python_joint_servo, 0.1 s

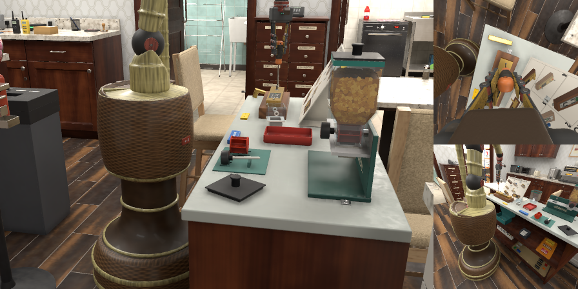R joints -48 11 20 87 1 61 -82, 415 437 1000, 0 1 -100, 77 64 0, 31. Torso joints 117. Base. Camera 1109 -1416 1241, -45 83 -33, 88 48 0
arm.servo_j([-0.843, 0.191, 0.346, 1.526, 0.011, 1.072, -1.425])
arm.gripper.move(0.031)
torso.move(0.117)
base.move(0.000, 0.000, 0.000)

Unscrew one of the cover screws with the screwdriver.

arm.servo_j([-0.848, 0.189, 0.351, 1.528, 0.000, 1.066, -1.917])
arm.gripper.move(0.000)
